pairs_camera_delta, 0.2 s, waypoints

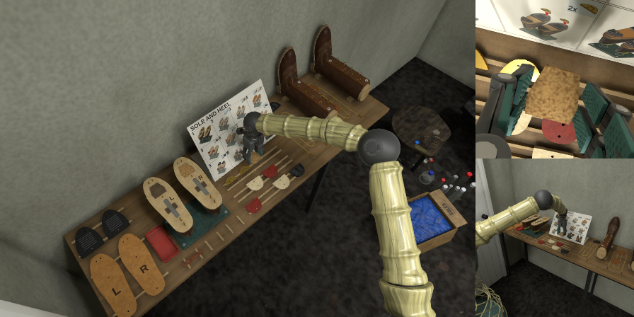R 67 -17 1445, 1 54 84, 79 -53 32, 56. Base. Camera 1299, -3 -54 -84

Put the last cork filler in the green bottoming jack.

position x=-41 y=-5 z=-32 rotation rx=+0.0 ry=+1.2 rz=+1.3 grip=-10 | base forward=+0 left=+0 turn_left=+0.0
